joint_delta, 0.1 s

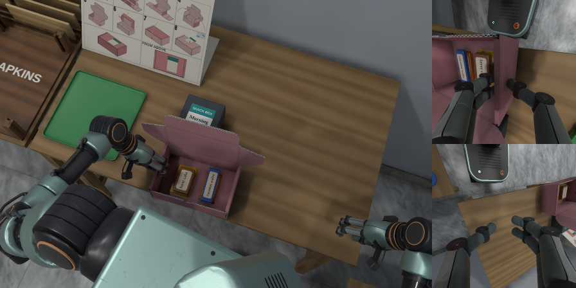R joints -7 18 116 44 -102 -76, 370 -205 183, 0 42 -91, -1 91 42, 26, tips 0 -22 145, 12 21 146, -12 21 147. L joints -19 37 95 62 -71 -86, 332 329 64, 7 -43 -90, -15 89 -43, 7, tips 0 12 145, 12 -12 146, -12 -11 146. Torso joints 865. Base. Camera 54 5 1279, 32 16 -93, 45 -89 0

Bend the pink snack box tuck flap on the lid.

R499502500502501500501i500500500m500500500 L499501502501500501493t500491496i500507497m500508497
